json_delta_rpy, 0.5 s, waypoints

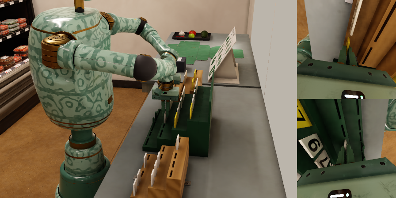R 389 28 106, 0 0 -100, -100 0 0, 4. L 358 342 59, -1 0 -100, 100 1 -1, 6. Base. Camera 610 -1361 778, -19 90 -39, 98 20 -1

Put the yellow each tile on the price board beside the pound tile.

{"right": {"position": {"x": 0.4, "y": 0.6, "z": -2.4}, "rotation": {"roll": 0.0, "pitch": -0.1, "yaw": 0.0}, "grip": 0.22}, "left": {"position": {"x": 0.0, "y": -0.7, "z": 3.1}, "rotation": {"roll": 0.0, "pitch": -0.1, "yaw": 0.0}, "grip": 0.00}}
